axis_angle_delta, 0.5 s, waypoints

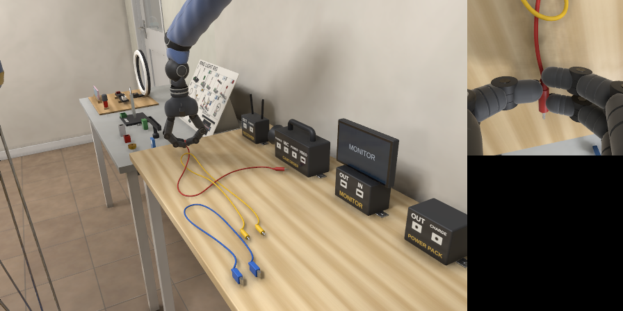R 709 -202 35, 0 0 -100, -57 82 0, 1, tips 0 -14 157, 15 6 161, -15 12 160. Base. Camera -352 -1015 558, 79 46 -40, 48 -87 -5

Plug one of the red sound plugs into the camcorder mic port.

position: 0.0 0.0 1.1; rotation: -0.18 0.95 0.25 0.2; gripper: 0.0; thumb: 0.0 1.5 -0.9; index: 0.0 -1.5 -1.0; middle: 0.0 -1.4 -0.8
base: 0.0 0.0 0.0
